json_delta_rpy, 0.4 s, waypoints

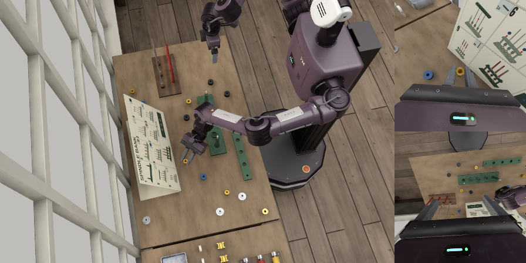R 464 -141 434, 0 0 -100, 0 100 0, 110. L 654 190 83, 53 48 -70, 67 -74 0, 21. Base. Camera 684 774 1744, -6 -39 -92, -98 20 -2

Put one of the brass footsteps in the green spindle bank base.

{"right": {"position": {"x": -0.6, "y": -0.2, "z": 0.2}}, "left": {"position": {"x": -90.8, "y": -88.3, "z": 33.1}, "rotation": {"roll": 0.0, "pitch": 0.2, "yaw": -24.1}, "grip": 0.00}, "base": {"forward": 0.0, "left": -0.1, "turn_left": 0.0}}
